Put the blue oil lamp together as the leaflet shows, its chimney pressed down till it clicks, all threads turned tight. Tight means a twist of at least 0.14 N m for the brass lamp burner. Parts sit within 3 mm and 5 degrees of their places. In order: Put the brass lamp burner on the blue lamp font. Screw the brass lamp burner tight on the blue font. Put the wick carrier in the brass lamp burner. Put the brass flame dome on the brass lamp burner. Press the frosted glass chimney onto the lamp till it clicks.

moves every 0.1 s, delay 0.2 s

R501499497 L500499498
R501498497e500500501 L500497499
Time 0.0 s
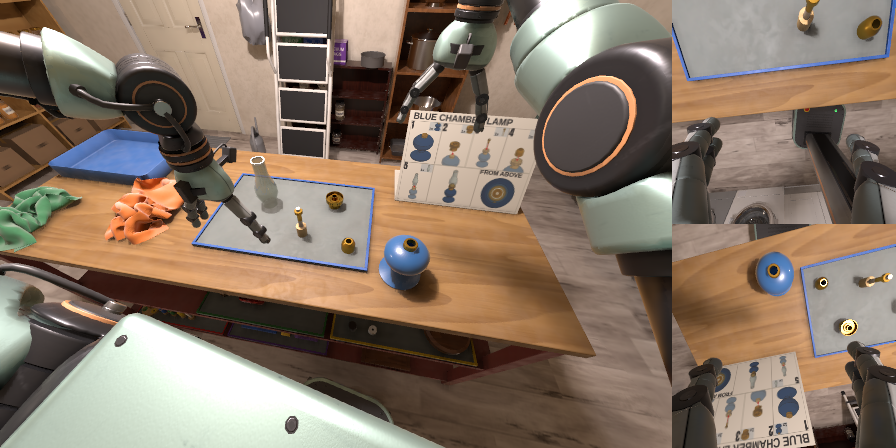C550 R549548364500600500406500533126t500425646i512574647m488574647e552514288 L446580321500600500594500467126t500575645i512426647m488426647e390492273

R501494497e500494500 L501493499e502492501
R501487497e500488500 L501487498e502485501
R501481497e501485502 L500480498e502481501
R500476497e501488504 L500475498e502477499
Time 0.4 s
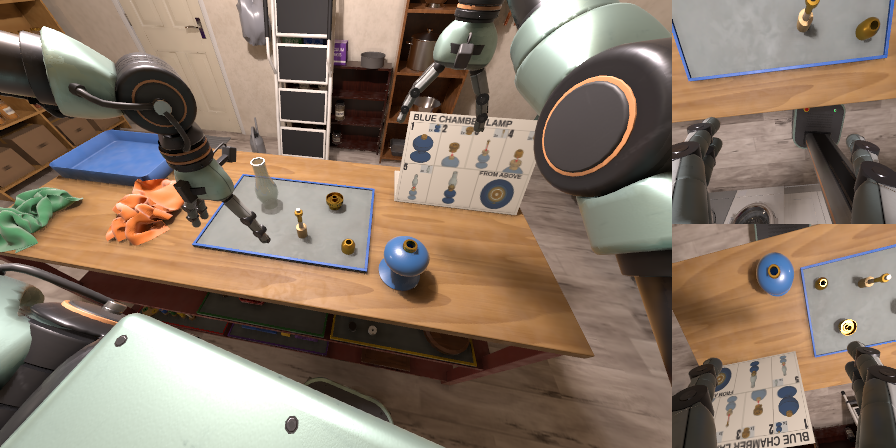C550 R550547364500600500406500533126t500425646i512574647m488574647e552515288 L446580320500600500594500467126t500575645i512426647m488426647e390492273

R500472497e501484503 L501472498e504474497
R501473498e501479501 L501473499e504474498
R501477498e501479500 L500477499e502477501
R501478498e500480501 L500477499e501478501
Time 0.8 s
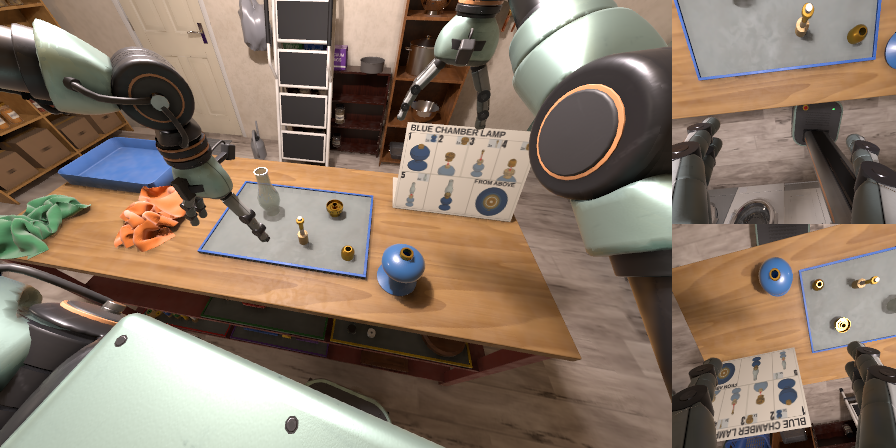C550 R549546364500600500406500533126t500425646i512574647m488574647e552517289 L446578320500600500594500467126t500575645i512426647m488426647e390492271

R500478498e500479500 L500477499e501477501
R500476498e500478500 L500476498e502476500
R501476497e500479500 L501477498e502477500
R501477497e501479500 L501477498e502477501
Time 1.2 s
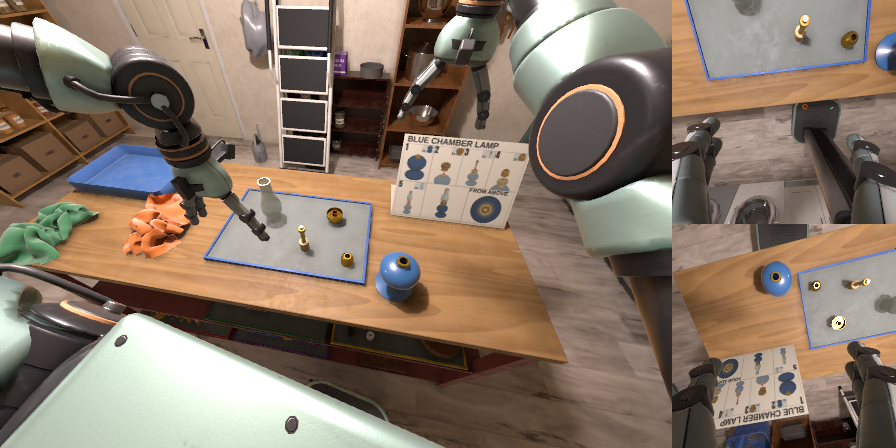C550 R549546364500600500406500533126t500425646i512574647m488574647e552517289 L446579321500600500594500467126t500575645i512426647m488426647e390492271

R501478497e501480501 L500477498e501478501
R501478498e500480501 L500478498e501478501
R501477498e500479500 L500477499e502477501
R501480498e500481501 L500480499e501479503
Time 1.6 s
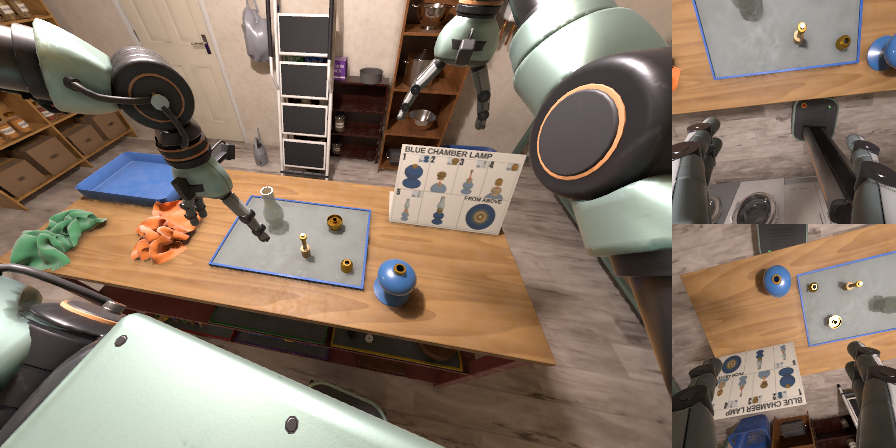C550 R549546364500600500406500533126t500425646i512574647m488574647e552517289 L446579320500600500594500467126t500575645i512426647m488426647e390492272

R501485497e499476498 L501485498e499483506
R501491497e499483498 L501491498e500489504
hold
hold
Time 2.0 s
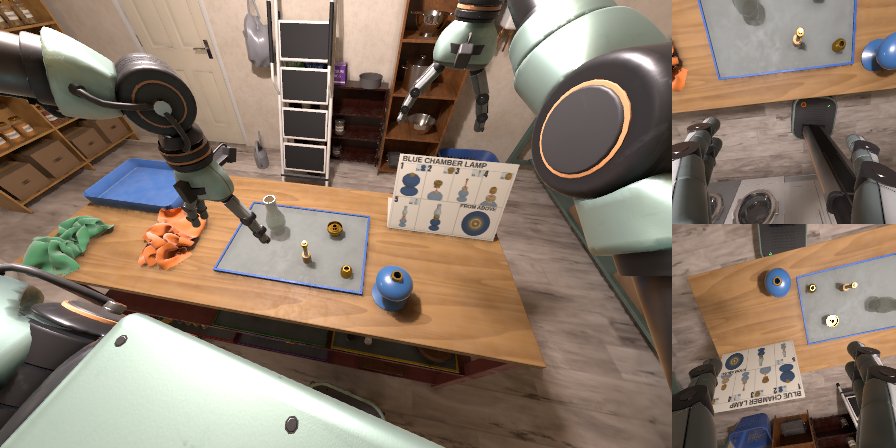C550 R550548364500600500406500533126t500425646i512574647m488574647e552516288 L446580320500600500594500467126t500575645i512426647m488426647e390492273

hold
R501499497 B501506504
B502517513
B503531523
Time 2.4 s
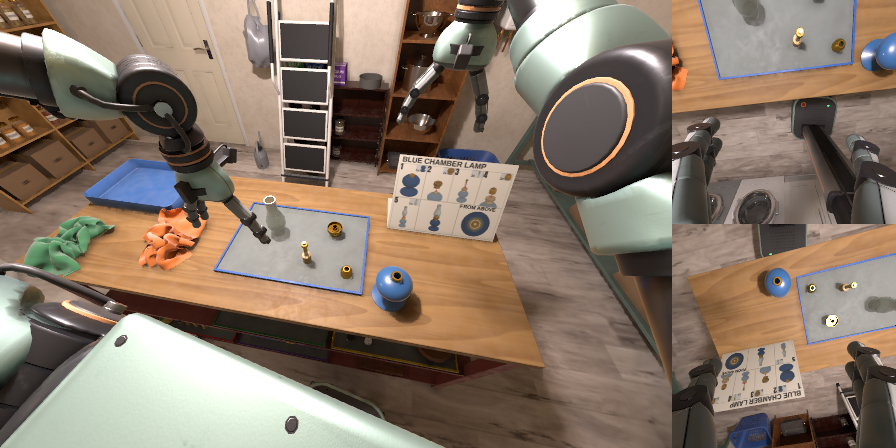C550 R550548364500600500406500533126t500425646i512574647m488574647e552515288 L446580320500600500594500467126t500575645i512426647m488426647e390492273

B504542531
B505551537
B505558542
B505561544
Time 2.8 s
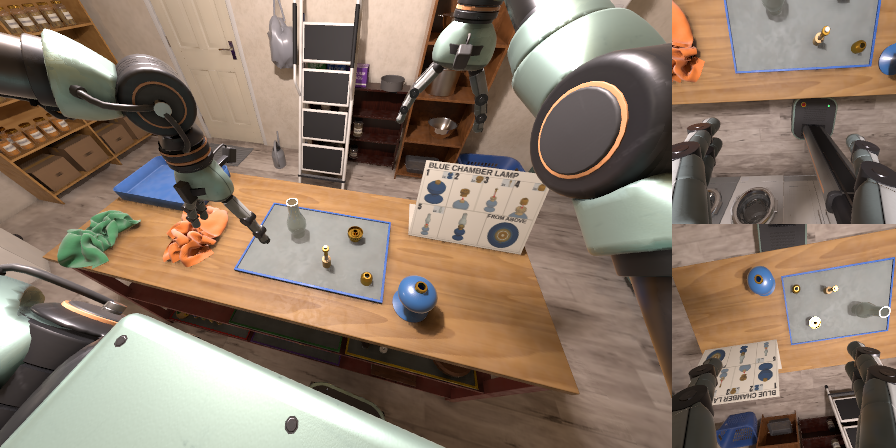C550 R549548364499600500406500533126t500425646i512574647m488574647e554515287 L446580321499600500594501467126t500575645i512426647m488426647e391492274

B505562545
B505559544
B504553540
B504544533
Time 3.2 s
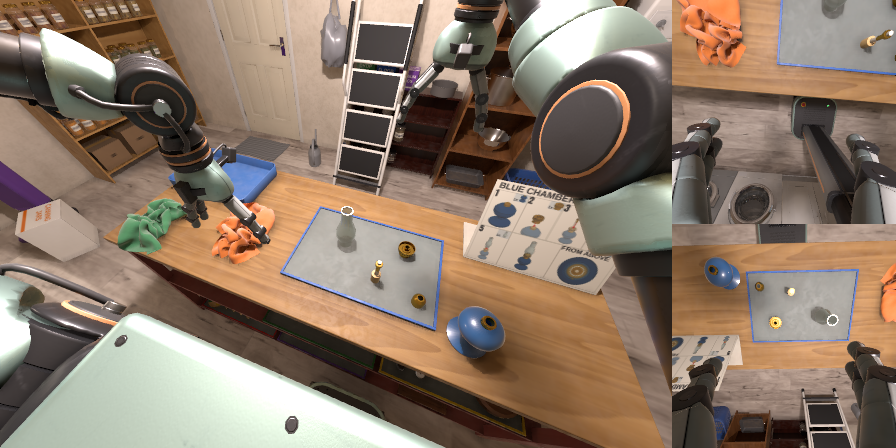C550 R549548364500600500406500533126t500425646i512574647m488574647e556515285 L446580320500600500594500467126t500575645i512426647m488426647e394492272

B504535526
B503521516
B501508507
hold
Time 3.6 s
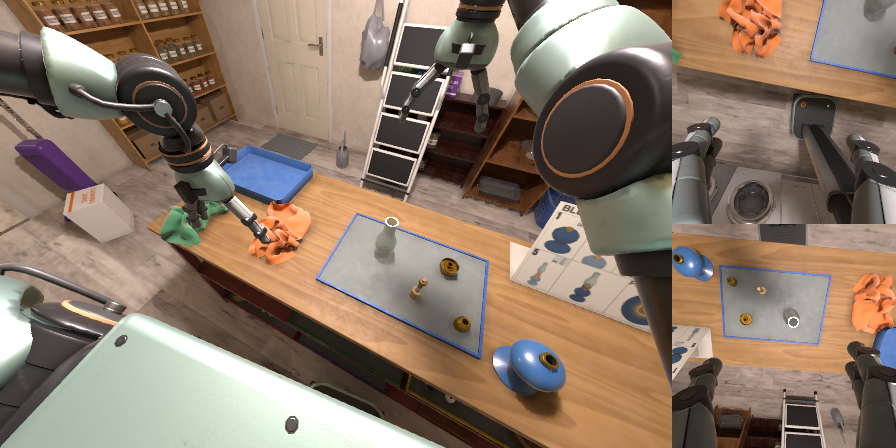C550 R550547364501600500406501533126t500425646i512574647m488574647e556515287 L447581320501600500594499467126t500575645i512426647m488426647e394491272

hold
hold
hold
hold
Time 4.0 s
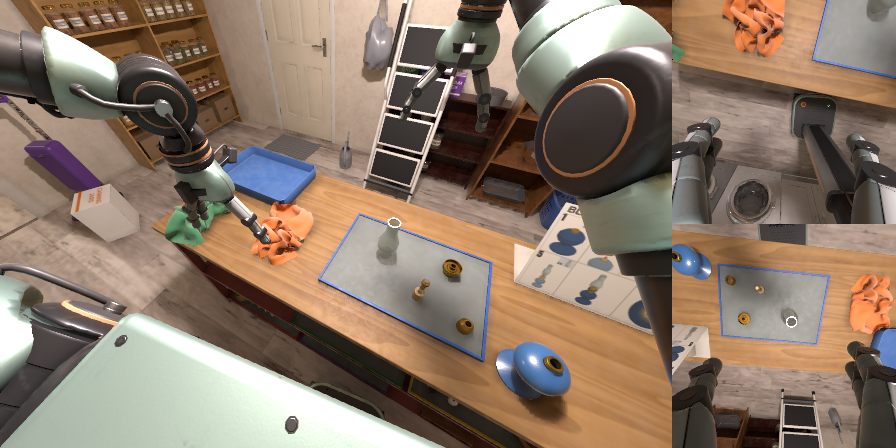C550 R550547364500600500406500533126t500425646i512574647m488574647e551515289 L446580320499600500594501467126t500575645i512426647m488426647e390491273

hold
hold
hold
hold
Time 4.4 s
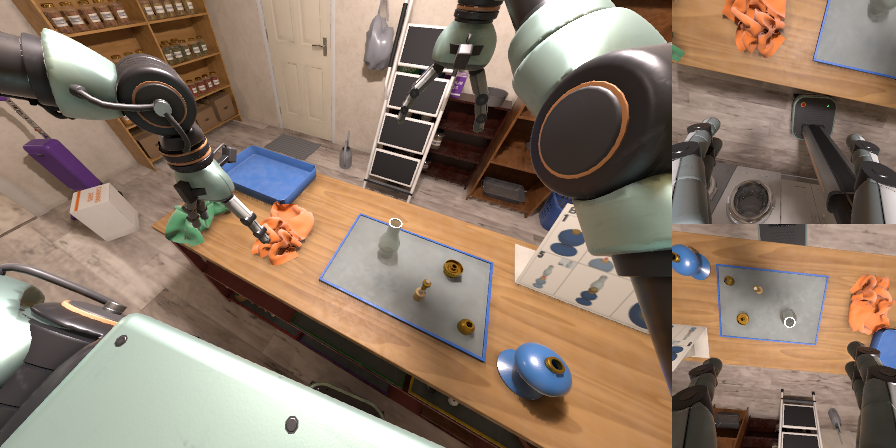C550 R550548364500600500406501533126t500425646i512574647m488574647e553515288 L446580320500600500594500467126t500575645i512426647m488426647e391492272

R501500496
R500503499500499500500
R503509502500497501500
R510518506501495502500
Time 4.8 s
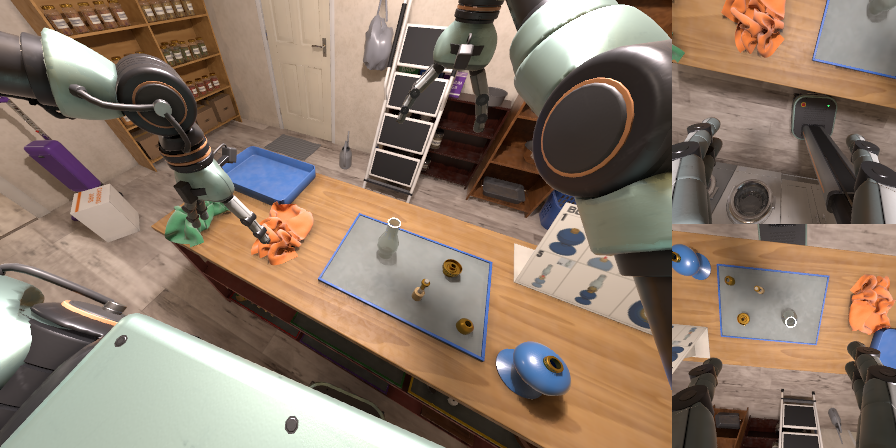C550 R549548364500600500406500533126t500425646i512574647m488574647e552515288 L446580320500600500594500467126t500575645i512426647m488426647e389492273

R517527510501492503500e511521507
R522537511501490504500e515533511
R524544511502488504500e515537511
R525549511502487503500e515539507
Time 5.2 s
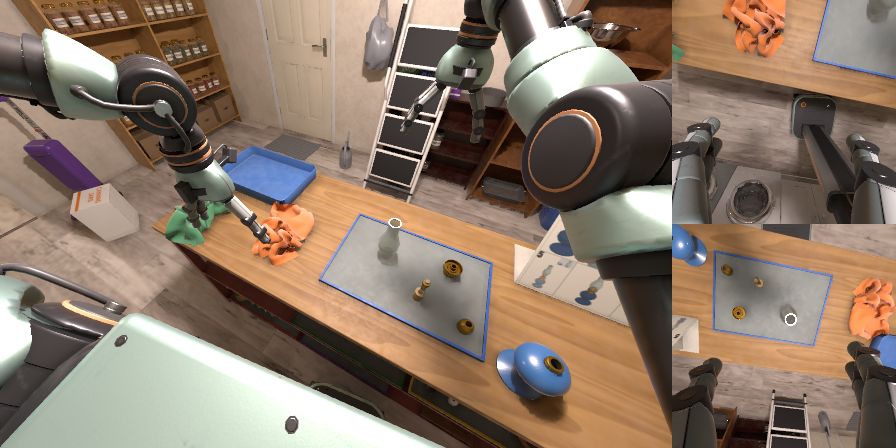C550 R555558368497600500403497523126t500425646i512574647m488574647e556522291 L446581320500600500594500467126t500575645i512426647m488426647e390492273

R526553508502487502500e515541507
R525551505502488502500
R523550501502489501500
R522544499503491500500
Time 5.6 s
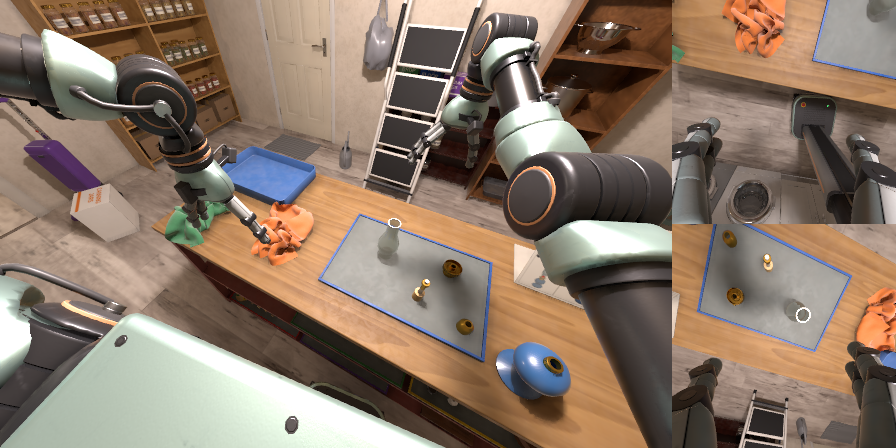C550 R564577373492600501400492506126t500425646i512574647m488574647e562539295 L446580320500600500594500467126t500575645i512426647m488426647e389492273

R518536497502493500500
R513525496501494500500
R506512496
R502504497
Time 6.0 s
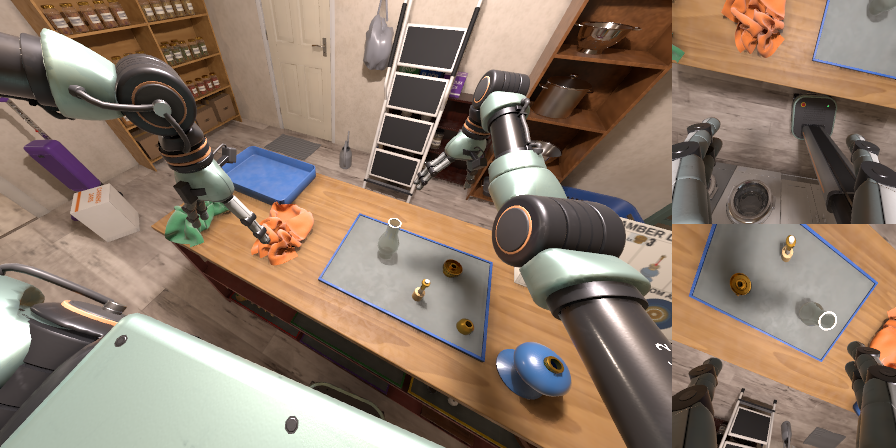C550 R574598374491600503401491491126t500425646i512574647m488574647e567554295 L446580320500600500594500467126t500575645i512426647m488426647e389492273

hold
hold
hold
hold
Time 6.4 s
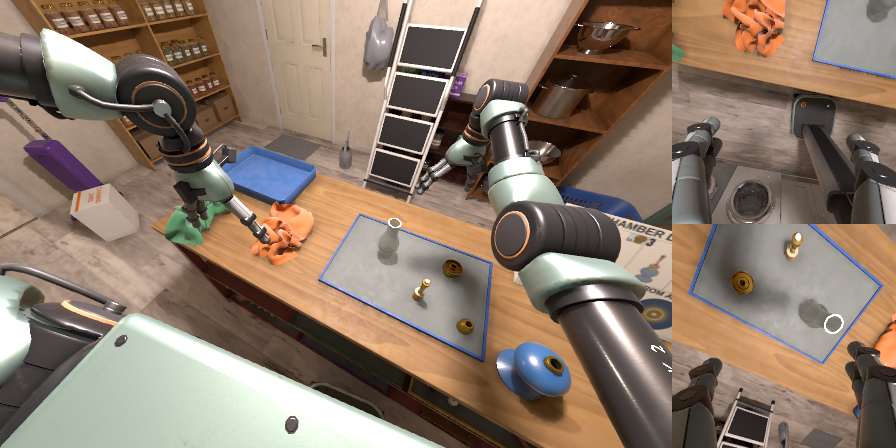C550 R575601374491600503401491489126t500425646i512574647m488574647e568557295 L446580320500600500594500467126t500575645i512426647m488426647e389492273

R501501496500499500500t500501500i500499500m500499500
R505509493500495500500t500509500i500491500m500491500
R510520488500491500500t500512500i500488500m500488500
R517531482501487500500t500511500i500489500m500489500
R522539477502484499500t500508499i500490499m500490499
R524541475502483498500t500507500i500489500m500489500
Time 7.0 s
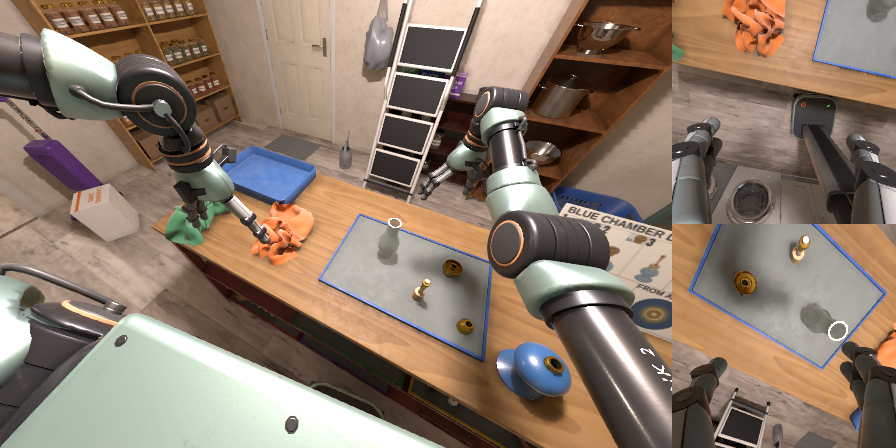C550 R577605372491600502402491482115t500433646i512566647m488566647e569563294 L446580320500600500594500467126t500575645i512426647m488426647e390492273

R524541475502483498500t500506500i500496500m500496500
R522541476501482497500t500506500i500495500m500495500
R522542477501482496500t500500501
R520541480500482497500t500509501i500488500m500488500
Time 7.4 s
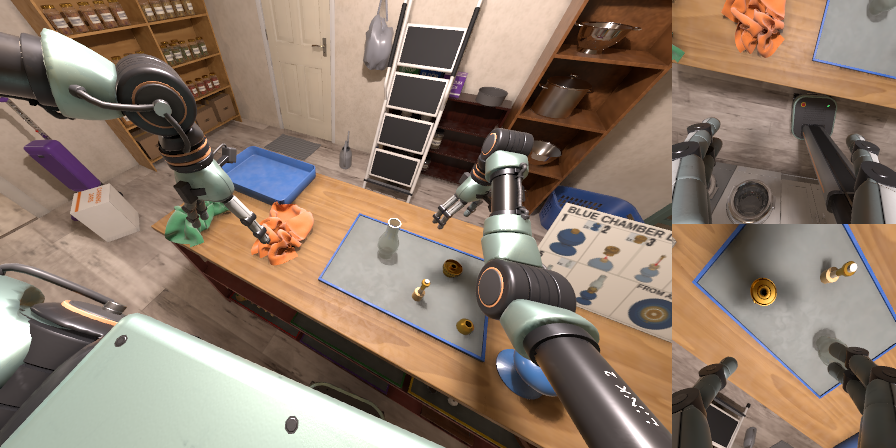C550 R586623362492600503410494458094t500442646i512554647m488554647e571585286 L446580320500600500594500467126t500575645i512426647m488426647e389492273

R518542481500482497500t500502500i500499500m500499500
R515540484499484497500t500502499i500500499m500500499
R513537486499485497500t500499499i500504500m500504500
R508528491499488498500
